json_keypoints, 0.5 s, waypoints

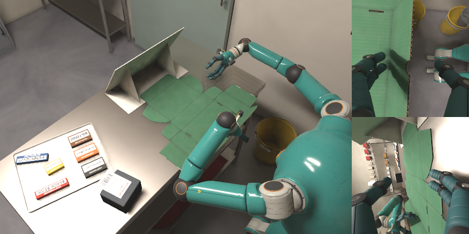R 701 -198 72, 23 93 -30, -8 -28 -96, 69, tips 0 -44 146, 12 43 146, -12 42 146. L 386 6 37, -1 -48 -88, -100 -2 2, 90, tips 0 54 146, 12 -53 147, -12 -53 147. Base. Camera 63 755 1158, 41 -45 -79, -74 -67 0
{"right": {"points": [673.0, -308.7, 107.0, 704.6, -184.9, 114.0, 697.6, -210.2, 29.0], "thumb": [0.0, -43.5, 145.5], "index": [11.5, 42.6, 146.5], "middle": [-11.5, 42.4, 146.4]}, "left": {"points": [386.4, 63.4, 142.6, 330.5, 4.9, 38.3, 440.5, 7.4, 36.0], "thumb": [0.0, 54.1, 145.8], "index": [11.5, -52.8, 146.7], "middle": [-11.5, -53.1, 146.7]}, "base": [0.0, 0.0, 0.000]}

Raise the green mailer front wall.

{"right": {"points": [676.3, -305.7, 95.6, 708.4, -182.0, 103.4, 701.4, -207.1, 17.9], "thumb": [0.0, -43.8, 145.5], "index": [11.5, 43.1, 146.5], "middle": [-11.5, 41.9, 146.4]}, "left": {"points": [393.6, 65.5, 132.1, 336.8, 7.6, 27.9, 447.0, 8.7, 25.5], "thumb": [0.0, 53.5, 145.7], "index": [11.5, -52.5, 146.7], "middle": [-11.5, -52.4, 146.7]}, "base": [0.1, 0.4, 0.000]}
